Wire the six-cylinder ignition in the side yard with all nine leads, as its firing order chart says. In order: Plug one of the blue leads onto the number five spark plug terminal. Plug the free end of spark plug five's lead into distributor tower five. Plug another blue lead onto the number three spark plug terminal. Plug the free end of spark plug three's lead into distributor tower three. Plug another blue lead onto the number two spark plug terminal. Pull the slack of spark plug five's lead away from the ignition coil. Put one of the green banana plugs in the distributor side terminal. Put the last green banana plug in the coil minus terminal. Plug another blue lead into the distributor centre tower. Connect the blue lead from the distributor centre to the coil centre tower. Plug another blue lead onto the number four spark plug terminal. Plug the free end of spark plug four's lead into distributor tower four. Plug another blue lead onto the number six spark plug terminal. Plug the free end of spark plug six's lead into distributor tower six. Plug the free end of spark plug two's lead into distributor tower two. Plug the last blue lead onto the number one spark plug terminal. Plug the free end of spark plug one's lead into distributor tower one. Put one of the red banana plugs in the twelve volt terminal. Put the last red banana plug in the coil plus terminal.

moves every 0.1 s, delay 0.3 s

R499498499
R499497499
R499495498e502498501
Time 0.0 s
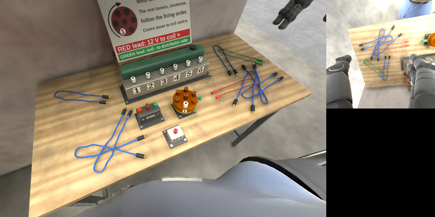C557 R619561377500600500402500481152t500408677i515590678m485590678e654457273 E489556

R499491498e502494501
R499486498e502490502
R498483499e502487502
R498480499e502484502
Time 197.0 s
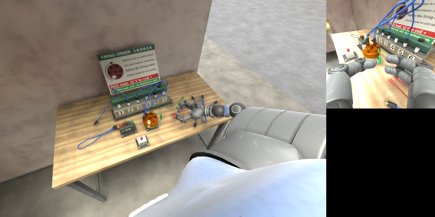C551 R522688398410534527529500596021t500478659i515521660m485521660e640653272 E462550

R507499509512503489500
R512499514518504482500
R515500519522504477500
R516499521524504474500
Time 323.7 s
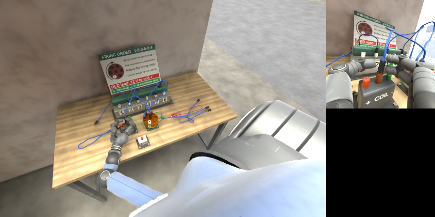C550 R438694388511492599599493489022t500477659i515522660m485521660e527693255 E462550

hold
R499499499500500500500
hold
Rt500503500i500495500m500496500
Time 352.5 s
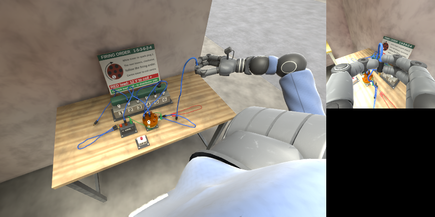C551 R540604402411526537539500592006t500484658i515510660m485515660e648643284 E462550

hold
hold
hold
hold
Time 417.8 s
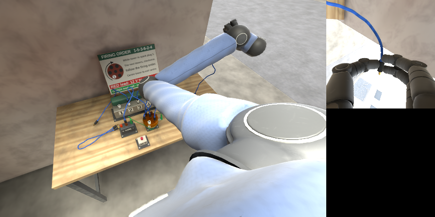C551 R594592460494521598455412516004t500486657i515510660m485516660e485620377 E462550

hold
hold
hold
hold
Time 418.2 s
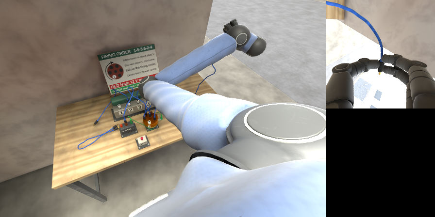C551 R594592460494521598455412516004t500486657i515510660m485516660e485620377 E462550

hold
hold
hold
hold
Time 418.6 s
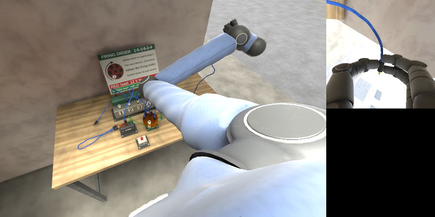C551 R594592460494521598455412516004t500486657i515510660m485516660e485620377 E462550

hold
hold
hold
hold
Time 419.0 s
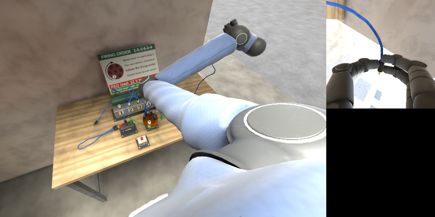C551 R594592460494521598455412516004t500486657i515510660m485516660e485620377 E462550

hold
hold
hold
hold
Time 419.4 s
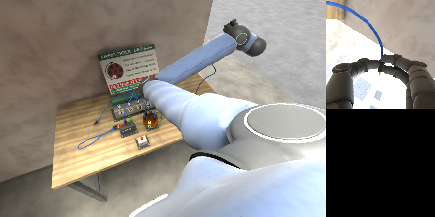C551 R594592460494521598455412516004t500486657i515510660m485516660e485620377 E462550

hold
R494500506499503503500
R489502514498505506500
R487501515498505506500
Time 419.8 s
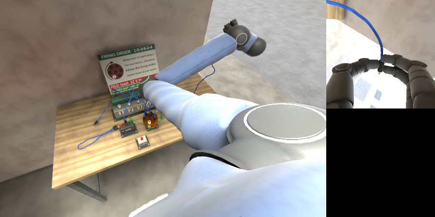C551 R594592460494521598455412516004t500486657i515510660m485516660e485620377 E462550

R489501512498505504500
R491501510498504504500
R492500510498504504500
R492501510498505504500
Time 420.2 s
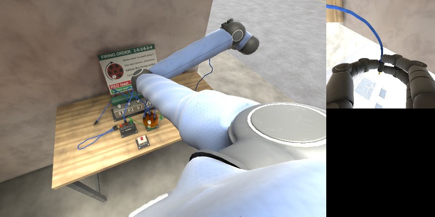C551 R591593466499523597463409520004t500486657i515510660m485516660e473602379 E462550

R490501511498505504500e475405504
R488502513498506504500e477419496
R487503514497506503500e482443492
R488504514497506503500e485467491
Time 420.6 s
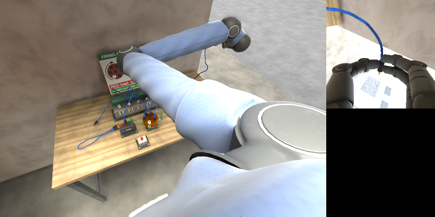C551 R587595472503524597470408524004t500486657i515510660m485516660e463571381 E462550

R488506518497508503500e482484486
R485512524496511503500e480486484
R484518528495513499500e480489485
R489523526492514493500e482507486
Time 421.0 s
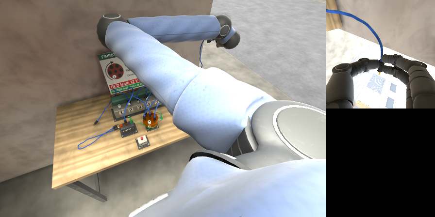C551 R582598479509528595477407530004t500486657i515510660m485516660e455555377 E462550

R497527518488511486500e489524490
R509529505485506479500e496537495
R519528494482501475500e502542499
R523526487481498475500e508539502
